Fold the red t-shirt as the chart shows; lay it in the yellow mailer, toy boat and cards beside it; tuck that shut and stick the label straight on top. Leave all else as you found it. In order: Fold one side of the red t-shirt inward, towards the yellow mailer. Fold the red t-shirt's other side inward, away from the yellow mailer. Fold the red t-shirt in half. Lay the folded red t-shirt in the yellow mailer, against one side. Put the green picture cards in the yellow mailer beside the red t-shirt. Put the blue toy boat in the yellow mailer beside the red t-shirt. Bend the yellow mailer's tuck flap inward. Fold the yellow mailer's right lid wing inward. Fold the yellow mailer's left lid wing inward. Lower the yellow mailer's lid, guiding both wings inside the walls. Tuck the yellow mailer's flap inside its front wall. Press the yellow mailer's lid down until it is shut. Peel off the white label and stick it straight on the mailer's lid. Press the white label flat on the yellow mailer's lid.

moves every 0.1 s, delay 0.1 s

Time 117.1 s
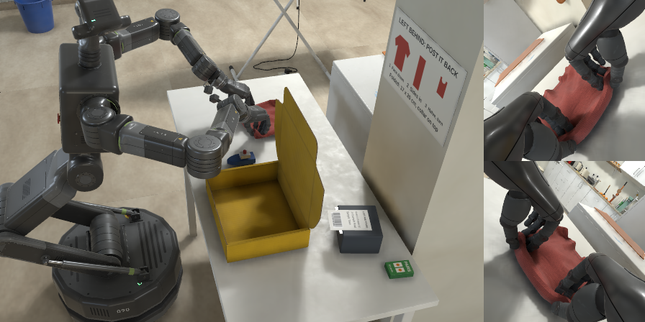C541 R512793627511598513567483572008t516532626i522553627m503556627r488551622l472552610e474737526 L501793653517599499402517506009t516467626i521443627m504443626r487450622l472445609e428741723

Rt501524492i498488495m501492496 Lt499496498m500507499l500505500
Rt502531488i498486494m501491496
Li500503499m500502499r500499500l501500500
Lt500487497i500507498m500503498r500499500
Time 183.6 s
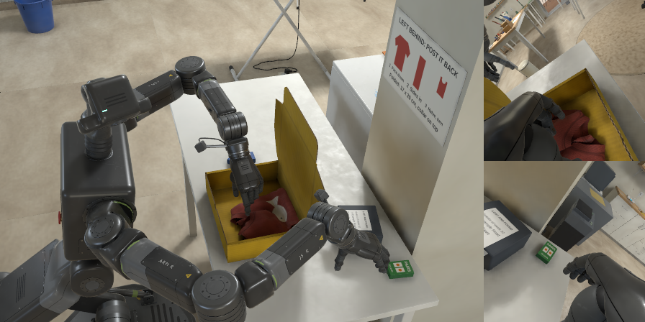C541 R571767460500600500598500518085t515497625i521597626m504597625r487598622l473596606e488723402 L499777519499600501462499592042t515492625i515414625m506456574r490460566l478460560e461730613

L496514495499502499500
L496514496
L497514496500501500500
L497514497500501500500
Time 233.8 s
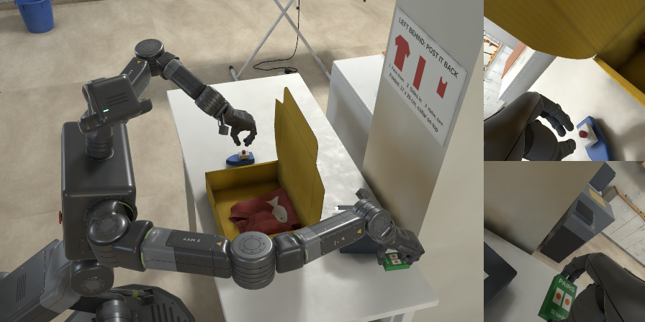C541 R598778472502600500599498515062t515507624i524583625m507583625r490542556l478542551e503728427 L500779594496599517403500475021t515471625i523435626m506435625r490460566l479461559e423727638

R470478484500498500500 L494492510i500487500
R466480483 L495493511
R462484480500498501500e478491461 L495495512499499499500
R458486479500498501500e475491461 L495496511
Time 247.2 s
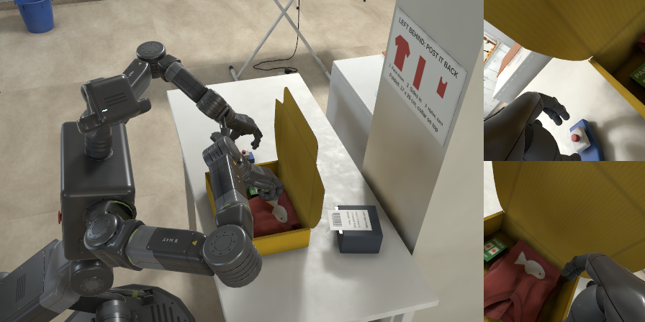C541 R511758507500600500594500534073t515503625i524591625m507591625r490540566l479539559e495710419 L502783591496599513403500475051t515486625i524420626m506420625r490460566l479461559e426729637

R499499499 L500511499e502503500
Le501500500
L500501499
hold
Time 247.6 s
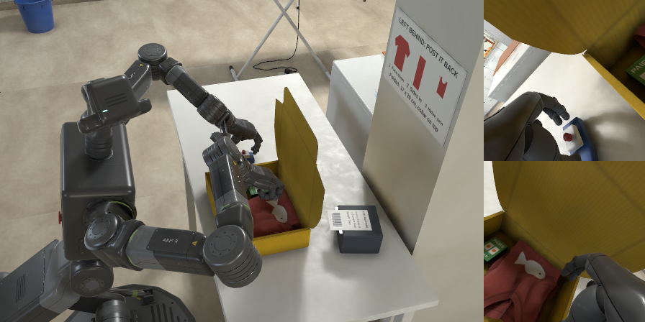C541 R511758507500600500594500534073t515503625i524591625m507591625r490540566l479539559e495710419 L502787591497599512403500475051t515486625i524420626m506420625r490460566l479461559e427730637

hold
hold
L499500499499501500500
L499501500
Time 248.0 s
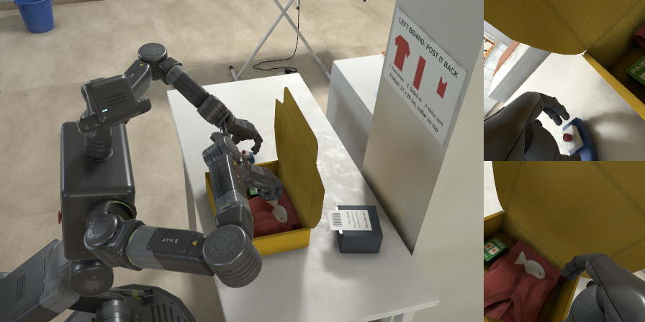C541 R511758507500600500594500534073t515503625i524591625m507591625r490540566l479539559e495710419 L502788590497599512403500475051t515486625i524420626m506420625r490460566l479461559e427731637

L499502500
L499503500
L499503499
L499503499
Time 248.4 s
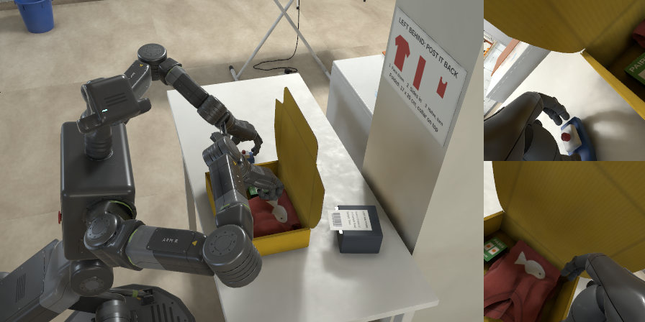C541 R511758507500600500594500534073t515503625i524591625m507591625r490540566l479539559e495710419 L502789590497599512403500475051t515486625i524420626m506420625r490460566l479461559e426731638

L500503500
L499503500
L499502500
L499499499
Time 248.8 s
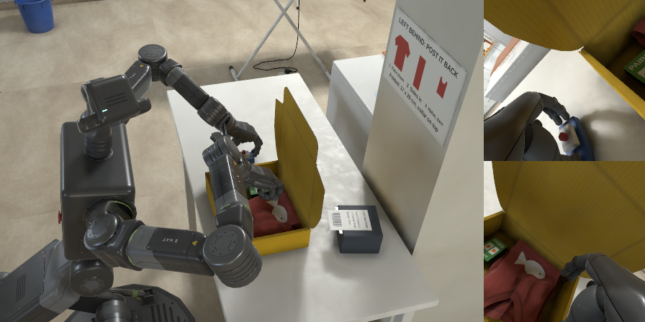C541 R511758507500600500594500534073t515503625i524591625m507591625r490540566l479539559e495710419 L502790590497599511403500475051t515486625i524420626m506420625r490460566l479461559e426732638

hold
hold
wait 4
Lt500497500i500503500m500503500
Lt500494500i500505500m500505500
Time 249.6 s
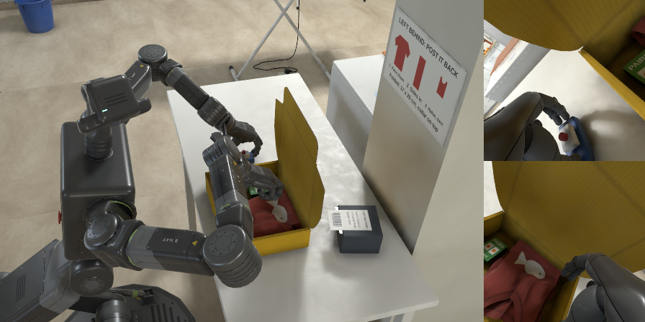C541 R511758507500600500594500534073t515503625i524591625m507591625r490540566l479539559e495710419 L502790590497599512403500475051t515486625i523420626m506421625r490460566l479461559e427732637

Li500505500
Lt500495500i500505500m500505500
Lt500495500i500500499m500505500
Lt500495500m500505500
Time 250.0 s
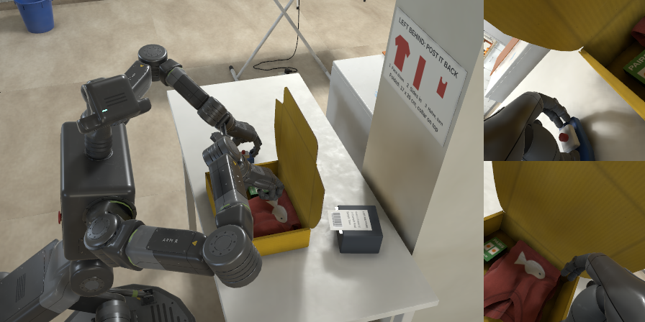C541 R511758507500600500594500534073t515503625i524591625m507591625r490540566l479539559e495710419 L502790590497599512403500475041t514481625i524424626m506427625r490460566l479461559e427732637

Lt501495500i500499500m500505500
Lt501494499m500505500
Lt501494499i500499500m500505500
Lt501496499i500501500m500501499
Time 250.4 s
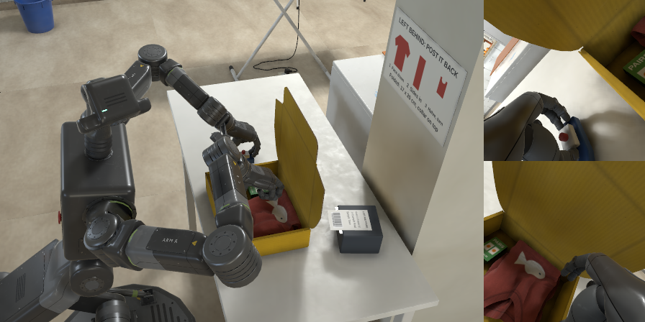C541 R511758507500600500594500534073t515503625i524591625m507591625r490540566l479539559e495710419 L502790590497599512403499475036t515478625i524423626m506431626r490460566l479461559e427732637

Lt501491498i500504499m500504498r500500498l500500498
Lt501486497i499507499m500506497r500500497l501500497
Lt501485497m500507498
Li499508499r500500497l501499497
Lr500500497
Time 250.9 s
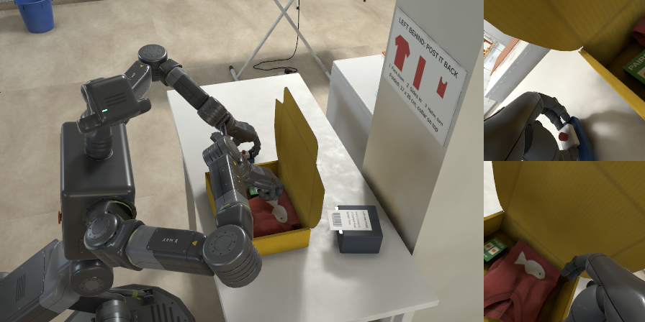C541 R511758507500600500594500534073t515503625i524591625m507591625r490540566l479539559e495710419 L502790590497599512403500475035t515477624i523422625m506431625r490460563l479461557e427732637

Ll500500498
Lr500500497l500500498
hold
Lr500499497l500499498
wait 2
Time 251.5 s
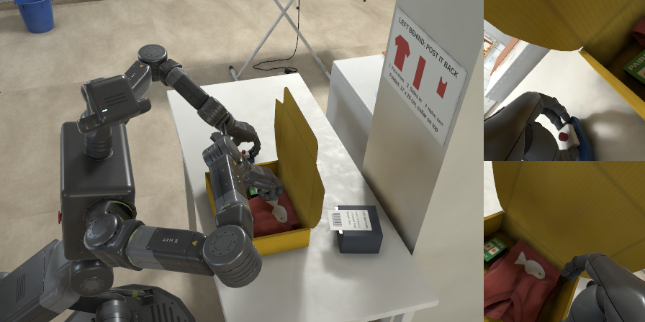C541 R511758507500600500594500534073t515503625i524591625m507591625r490540566l479539559e495710419 L502790590497599512403500475035t515477624i524422625m506431625r490459558l479459552e427732637

Lr499499498l500499499
hold
hold
L499500500
Lr500498499l500499499
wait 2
L499499500498499499500
L499499501496499498500
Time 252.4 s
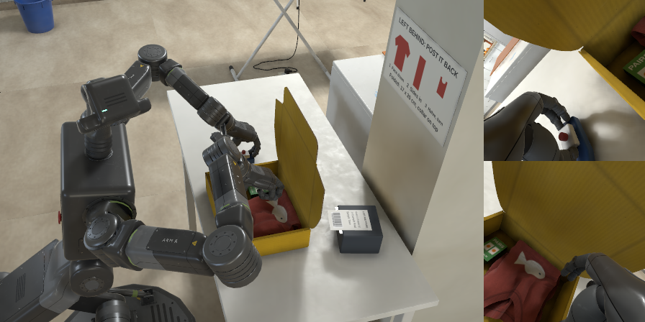C541 R511758507500600500594500534073t515503625i524591625m507591625r490540566l479539559e495710419 L502790590497599511403500475035t515477624i524422625m506431625r490457556l478458551e426732638

L499499501494500498500
L499499500494500498500
L499499500
Lt500486497m500508497
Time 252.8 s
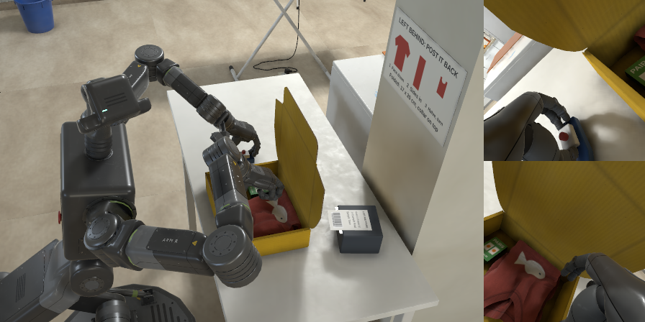C541 R511758507500600500594500534073t515503625i524591625m507591625r490540566l479539559e495710419 L502790591499600504403500475031t515475624i523427625m506431625r490457556l478458551e423733639

Li500503500m500511497
hold
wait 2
L499497499
L499496499
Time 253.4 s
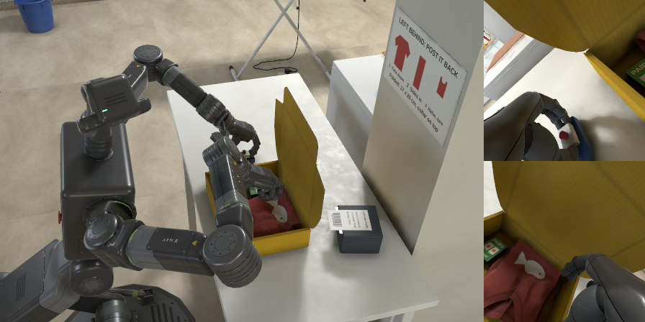C541 R511758507500600500594500534073t515503625i524591625m507591625r490540566l479539559e495710419 L502790591499600504403500474031t515476624i523429625m506431625r490457556l478458551e423733639

L500494499
L500494500
L500493500
L499493500
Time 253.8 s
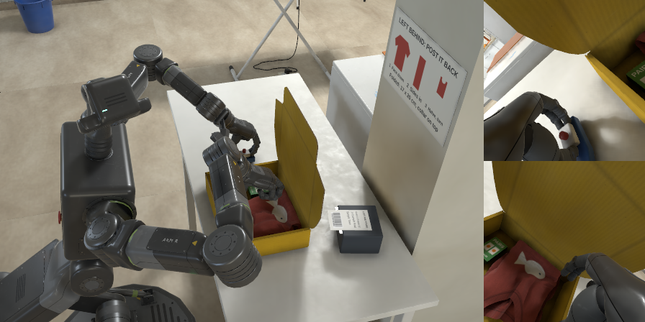C541 R511758507500600500594500534073t515503625i524591625m507591625r490540566l479539559e495710419 L502788591499600504403500475031t515476624i523429625m506431626r490457556l478458551e422732639

L499493499499500500500
L499494499
hold
hold
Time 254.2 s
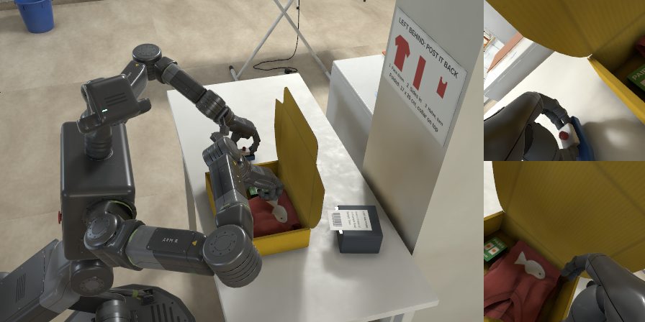C541 R511758507500600500594500534073t515503625i524591625m507591625r490540566l479539559e495710419 L502786591499600503403500475031t515476624i523429625m506431626r490457556l478458551e422732639

hold
R501498491500499500500 L499492499501500500500
R502496483 L498485498
R503495478500498500500 L497479497
R503495478500498500500 L497480498501500500500t498487497
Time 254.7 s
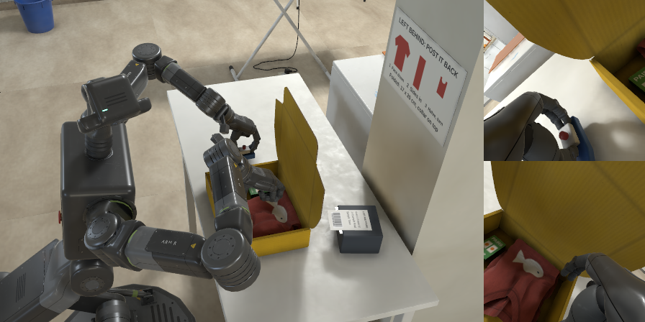C541 R512757503500600500594500535073t515503625i524591625m507591625r490540566l479539559e493711413 L502783591499600503403500475031t515476624i523429625m506431626r490457556l478458551e422730639

R504496478500498500500 L498481498
R504496479500498500500 L498482497502500501500
R504496478500498500500 L498483493
R504495476500498500500 L498483489e507489497
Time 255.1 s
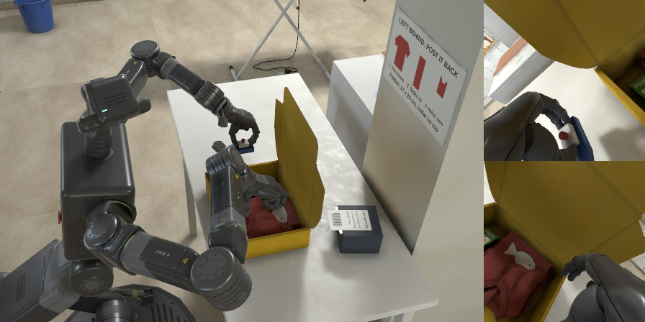C541 R514756495500600500593500538073t515503625i524591625m507591625r490540566l479539559e488714405 L501776590498600505403500475031t514476624i523429625m506431626r490457556l478458551e423728638

R505495474500498500500 L497484483501500500500e511488495
R505495473 L497485479e515488493
R505495474500499500500 L497486475e518490492
R505496475500499500500 L497487474e520489489
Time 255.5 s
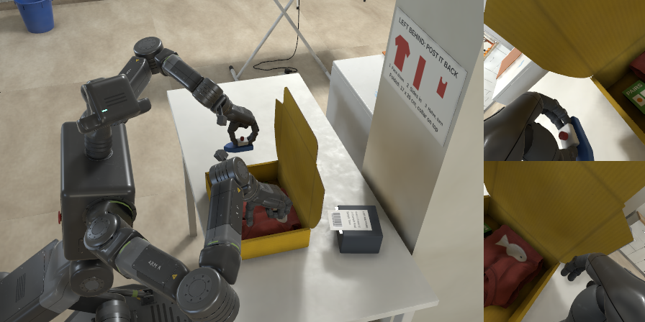C541 R516754486500600500592500540073t515503625i524591625m507591625r490540566l479539559e483717398 L500771584498600506403500475031t514476624i523429625m506431626r490457556l478458551e427724637

R505495477500498500500 L497489473501500501500e522488488
R505496478 L497490473e522488487
R504497480500499500500 L497493472e523491486
R504497482500499500500 L497495472e522490485
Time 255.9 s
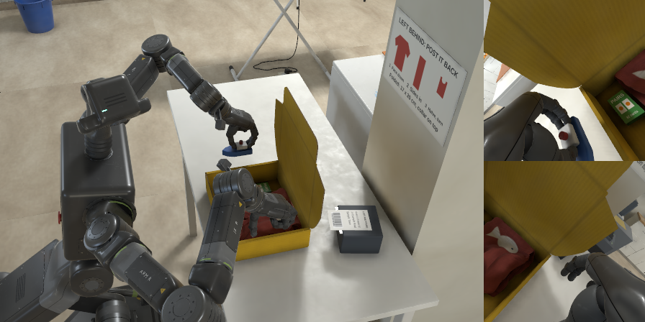C541 R518753475500600500591500542073t515503625i524591625m507591625r490540566l479539559e475721389 L499766572498600507403500475031t514476624i523429625m506431626r490457556l478458551e437719631

R503497484 L496498472501500500500
R503496485500499500500 L497499472
R503497485500499500500 L496500471
R503498485500499500500 L496501471
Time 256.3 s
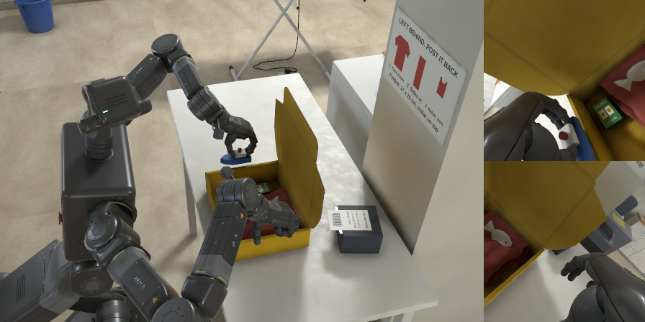C541 R520752469500600500590500543073t515503625i524591625m507591625r490540566l479539559e471724386 L498766561498600508403500475031t514476624i523429625m506431626r490457556l478458551e446716624

R503498486500499500500 L496503472
R502497487500498500500 L497506474501500500500t500487497m499511496
R502498490e491501494 L498510480
R501498492 L498513487
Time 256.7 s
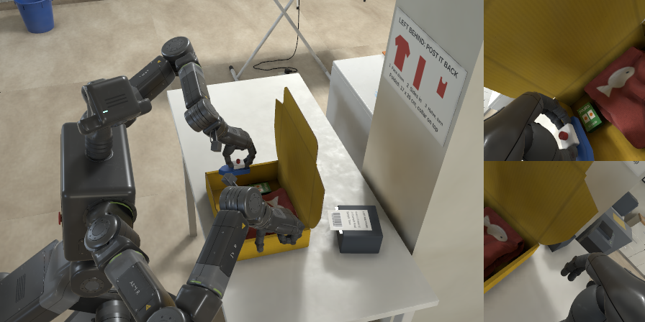C541 R521752463500600500589500545073t515503625i524591625m507591625r490540566l479539559e467726383 L497768550498600509403500475031t514476624i523429625m506431626r490457556l478458551e455715616

R500498495 L498516493
R500499496 L498518496500501500500
R501499495 L498518496501501500500
R501499495 L499516496501500500500
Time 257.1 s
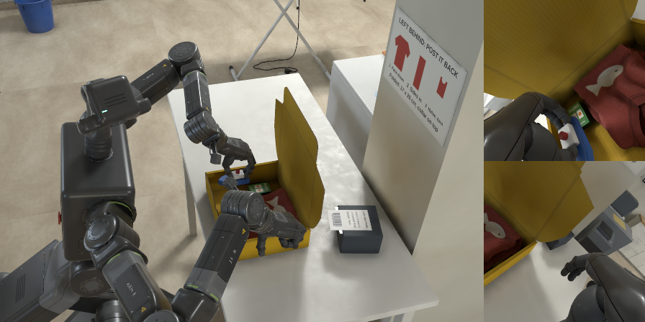C541 R522752461500600500589500545073t515503625i524591625m507591625r490540566l479539559e466726382 L497773547498600509403500475031t514476624i523429625m506431626r490457556l478458551e457717614

L499510498
R499499499
L498499501500500500500
hold
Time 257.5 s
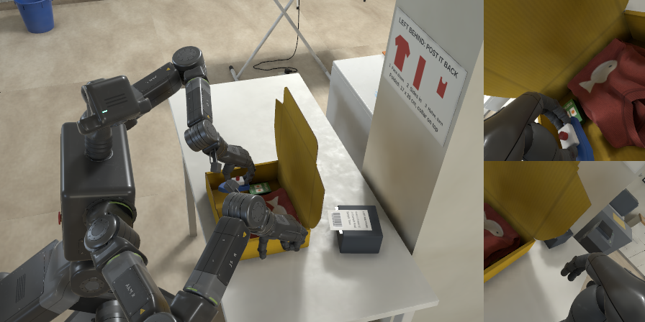C541 R522752459500600500589500545073t515503625i524591625m507591625r490540566l479539559e465727382 L497778546497599510403500475031t514476624i523429625m506431626r490457556l478458551e459720612

hold
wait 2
R498499502 L499499502
hold
R498498502
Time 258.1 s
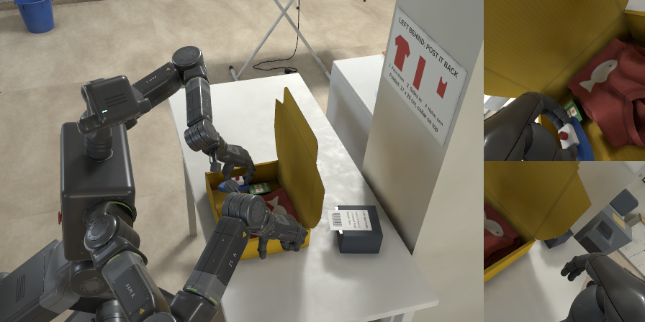C541 R522752459500600500589500545073t515503625i524591625m507591625r490540566l479539559e465727382 L497778546497599511403500475031t514476624i523429625m506431626r490457556l478458551e459720613

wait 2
R499499501
L499500500
L499502500e500497500
L500504500
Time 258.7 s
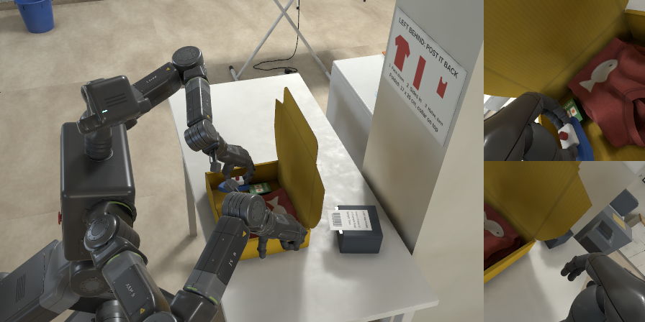C541 R522752460500600500589500545073t515503625i524591625m507591625r490540566l479539559e465727382 L497779546497599510403500475031t514476624i523429625m506431626r490457556l478458551e459719612

L500505500
L499505501499500500500
L499505501
L499505501
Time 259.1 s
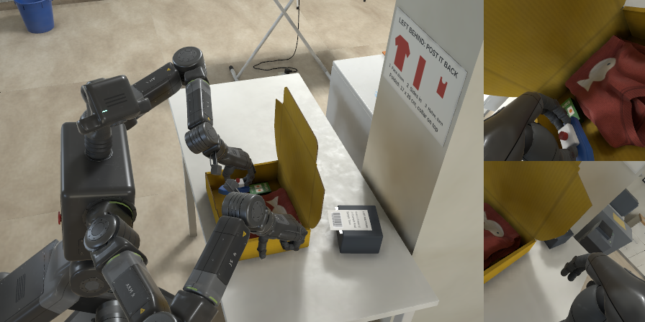C541 R522752460500600500589500545073t515503625i524591625m507591625r490540566l479539559e465727382 L497781546497599510403500475031t514476624i523429625m506431626r490457556l478458551e459720613

L499506500
L499506500
L499505500499500499500
L499505500
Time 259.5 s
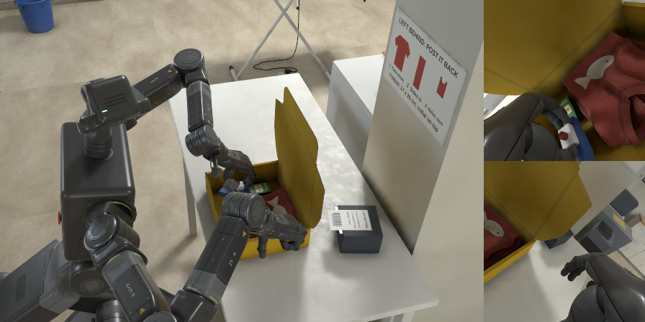C541 R522752460500600500589500545073t515503625i524591625m507591625r490540566l479539559e465727382 L497783546497599510403500475031t514476624i523429625m506431626r490457556l478458551e460722612

L499505501
L499505501
L499503500
hold
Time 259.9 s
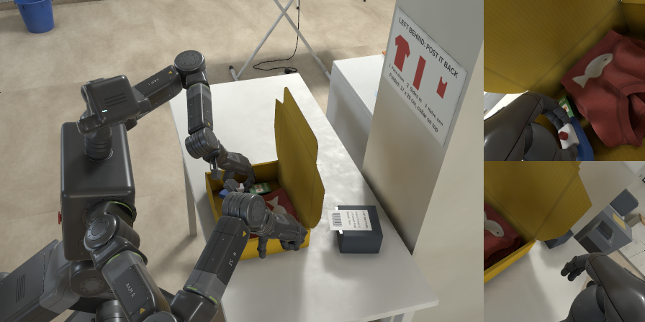C541 R522752460500600500589500545073t515503625i524591625m507591625r490540566l479539559e465727382 L497786546498600509403500475031t514476624i523429625m506431626r490457556l478458551e460724613

hold
hold
L499500501
L499501501499500500500
L499503501
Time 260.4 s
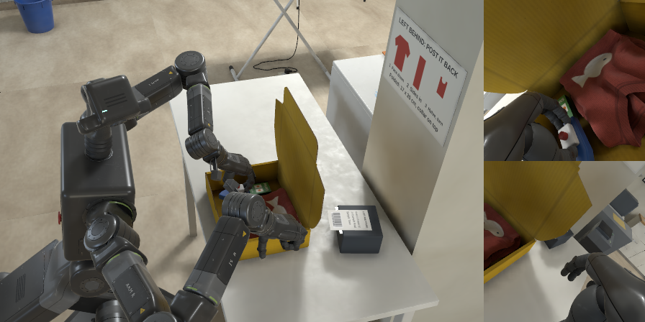C541 R522752460500600500589500545073t515503625i524591625m507591625r490540566l479539559e465727382 L497786546498600509403500475031t514476624i523429625m506431626r490457556l478458551e460724613

L499503501
L499504501
L499504501
L499504501
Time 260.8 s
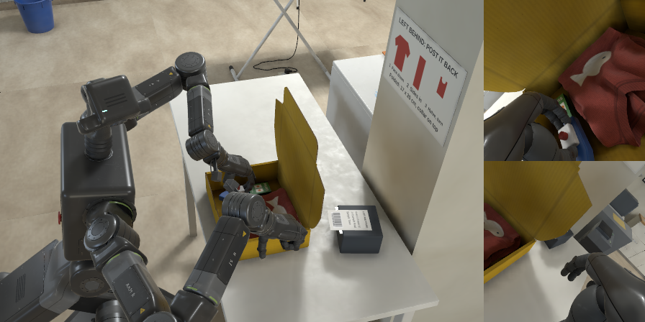C541 R522752460500600500589500545073t515503625i524591625m507591625r490540566l479539559e465727382 L497788546498600508403500475031t514476624i523429625m506431626r490457556l478458551e460725613

L499504501
L499503501499500499500
hold
L499499501500500500500
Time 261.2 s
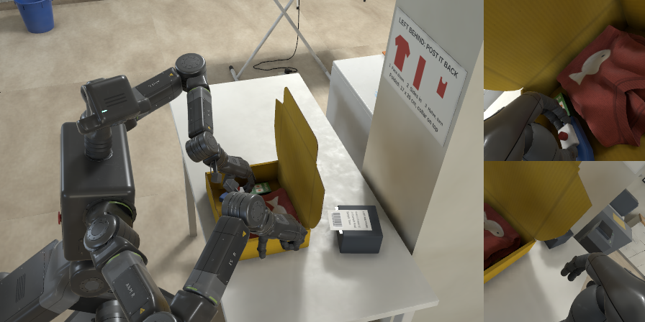C541 R522752460500600500589500545073t515503625i524591625m507591625r490540566l479539559e465727382 L497789546499600507403501475031t514476624i523429625m506431625r490457556l478458551e460726613

hold
hold
hold
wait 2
Lt500493499i500501500m500506498
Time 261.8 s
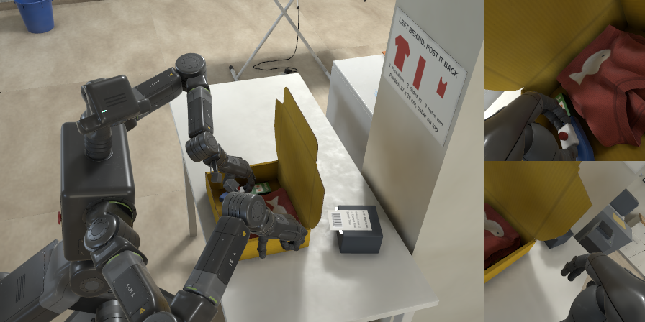C541 R522752460500600500589500545073t515503625i524591625m507591625r490540566l479539559e465727382 L497789546498600508403500475033t514478625i523429625m506430626r490457556l478458551e460726613

Lt500501500i500501500m500501500
Li500499500m500499500
Lt500501500i500498500m500498500
Lt500501500i500497500m500498500
Lt500503500i500496500m500497500
Lt500507500i500494500m500494500r500502504l500502503
Lt500508500i500494501l500501503
Lt500504500r500502507l500501503
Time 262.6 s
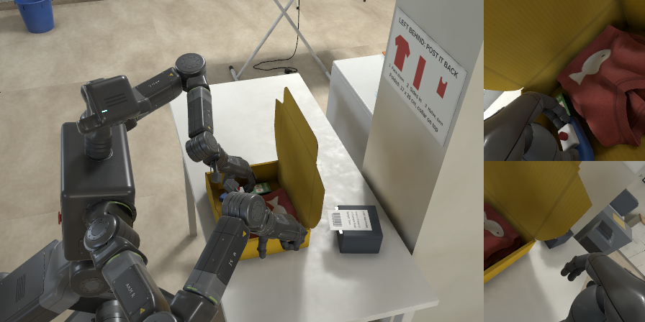C541 R522752460500600500589500545073t515503625i524591625m507591625r490540566l479539559e465727382 L497789546498600508403500475045t514483625i523423625m506424626r490458558l478459553e460726613

Li501496501m501499500r500500504l501501505
Lt501499500i501497500r500500504l501501503
L499499501r500500502l500500503
Li500502500r500500502l500500502
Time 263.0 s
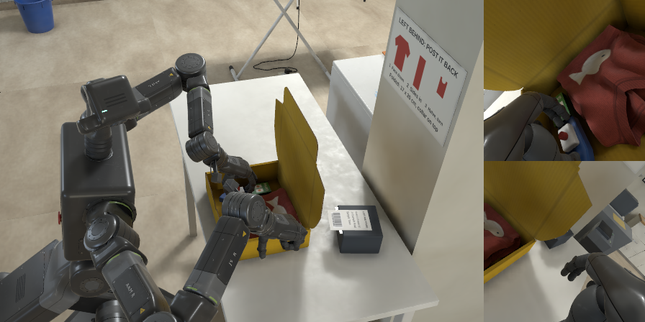C541 R522752460500600500589500545073t515503625i524591625m507591625r490540566l479539559e465727382 L497789546498600508403500475048t515484624i524419626m507423626r490459563l478460557e460726613

L498498500i500503500r500500502
Li500503500
Lr500501501
Lr500501501l501501501
L499498501
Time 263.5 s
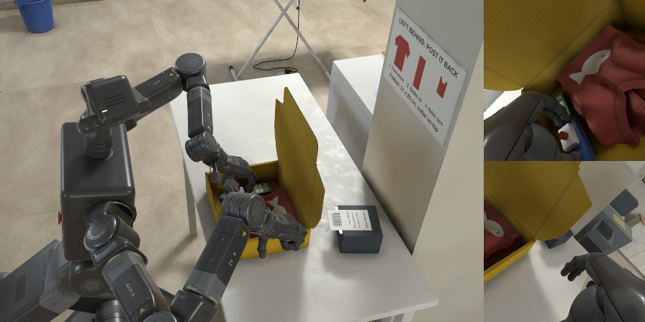C541 R522752460500600500589500545073t515503625i524591625m507591625r490540566l479539559e465727382 L497789546498600508403500475046t515484625i524422626m507423626r490459566l478460559e460726613

L499493501
L499487501
L499484500
L499483500
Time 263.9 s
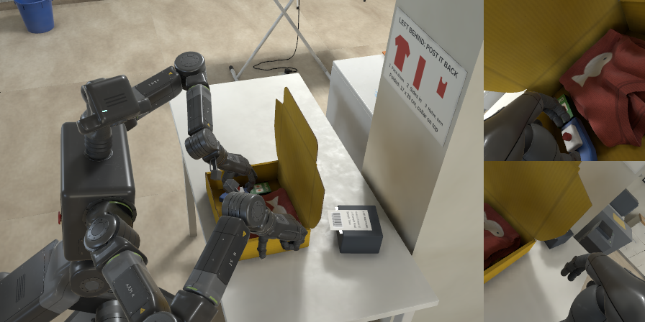C541 R522752460500600500589500545073t515503625i524591625m507591625r490540566l479539559e465727382 L497786546498600508403500475046t515484625i524422626m507423626r490460566l479461559e460725613

L500481499
L501479499499501500500
L503473498
L505468497498502500500e495484500
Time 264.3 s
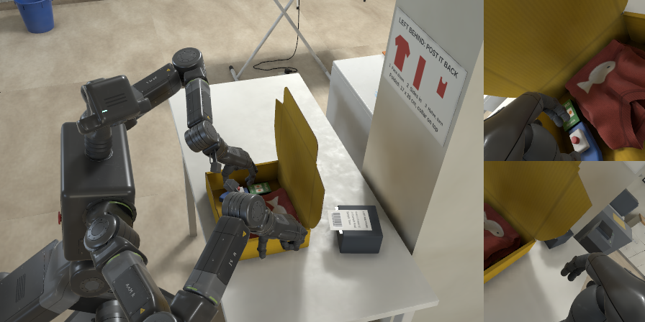C541 R522752460500600500589500545073t515503625i524591625m507591625r490540566l479539559e465727382 L498777545498600507403500476046t515484625i524422626m507423626r490460566l479461559e458720614

L506465495498502500500e495480499
L507464495498502499500
L507464495498502499500
L506466496498502499500
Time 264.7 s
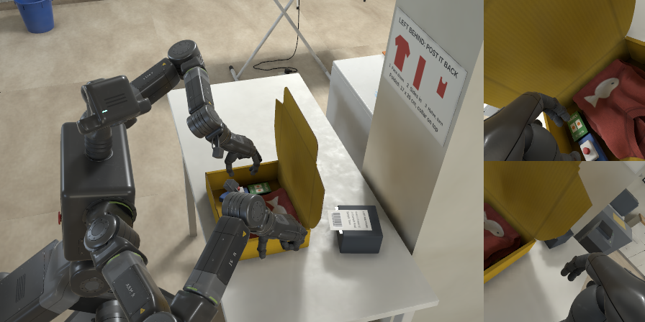C541 R522752460500600500589500545073t515503625i524591625m507591625r490540566l479539559e465727382 L501763543499600505402500478046t515484625i524422626m507423626r490460566l479461559e457713613

L503478498
L501490499499501500500
hold
L499500501
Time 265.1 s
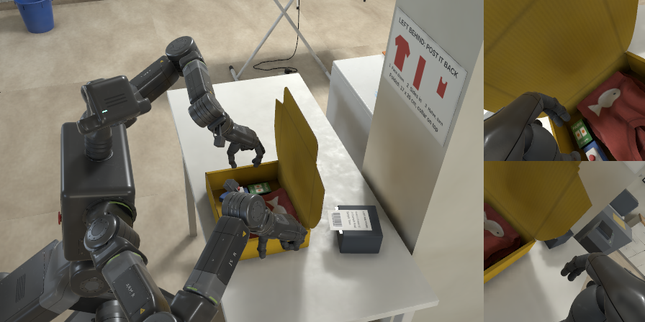C541 R522752460500600500589500545073t515503625i524591625m507591625r490540566l479539559e465727382 L502758542499600503402500480046t515484625i524422626m507423626r490460566l479461559e456711612

hold
B496500500
B485500500
B470499500
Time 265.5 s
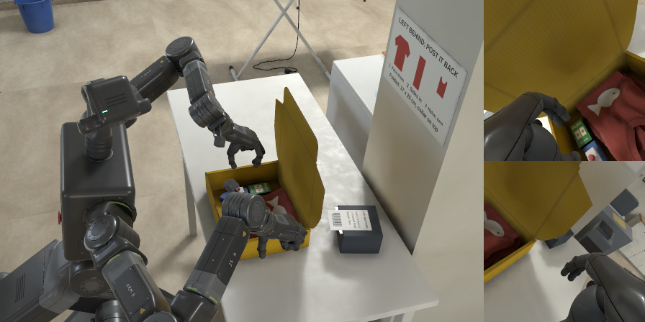C541 R521753459499600500589501545073t515503625i524591625m507591625r490540566l479539559e463727381 L501759542498600503402499480046t515484625i524422626m507423626r490460566l479461559e454711612

B457498501
B447498501
B442498501
B443498500
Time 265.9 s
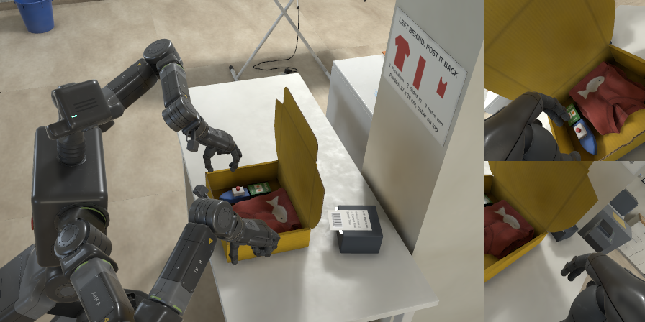C541 R499752453500600500589500545073t515503625i524591625m507591625r490540566l479539559e443727375 L479758536499600503402500480046t515484625i524422626m507423626r490460566l479461559e433711606

B450498501
B461499501
B475499500
hold
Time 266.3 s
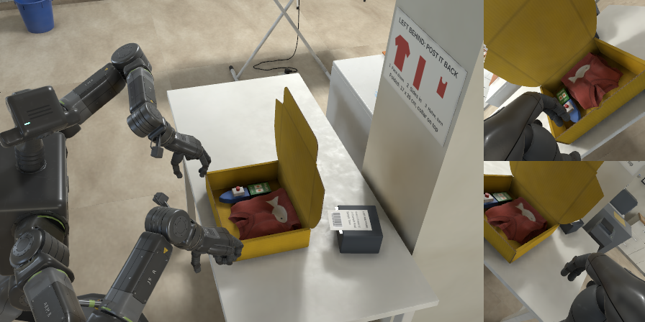C541 R482751448500600500589500545073t515503625i524591625m507591625r490540566l479539559e427727371 L461757531500600503402500479046t515484625i524422626m507423626r490460566l479461559e416711601

hold
hold
hold
hold
